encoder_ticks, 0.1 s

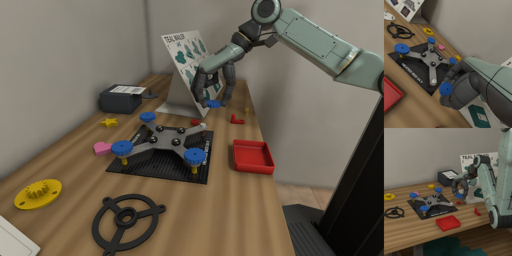R joints 36 -8 125 17 -85 -25, 447 -175 100, -1 1 -100, 99 -13 -1, 39, tips 19 27 149, 31 84 150, 8 85 150, -13 51 68. Torso joints 664. Camera 611 375 317, -16 -86 -48, -99 17 2
2461,1961,3465,2243,1086,1760,39,19,27,149,31,84,150,8,85,150,-13,51,68,664

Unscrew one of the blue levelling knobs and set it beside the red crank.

2408,1928,3495,2094,1133,1977,24,21,47,145,30,74,148,8,75,147,-13,51,67,664
